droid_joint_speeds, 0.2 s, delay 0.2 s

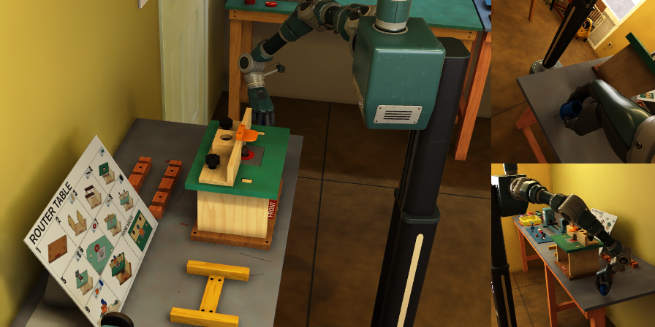R joints 54 74 -107 55 141 -73 -152, 290 -523 47, 1 0 -100, -34 94 0, 24, tips 16 27 124, 24 67 125, 6 67 125, -10 40 61, -20 39 55. Torso joints 844. Base. Camera 432 1432 1172, -4 -84 -55, -100 2 3

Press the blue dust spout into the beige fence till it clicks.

[0.33, 0.18, 0.21, 0.75, -0.29, 0.14, 0.99, 0.90, 0.000, 0.000, 0.000, 0.000, 0.000, 0.000, 0.000, 0.000, 0.000, 0.000, 0.000, -0.005, -0.003, -0.001, -0.008, 0.000, 0.000, 0.000, 0.00]
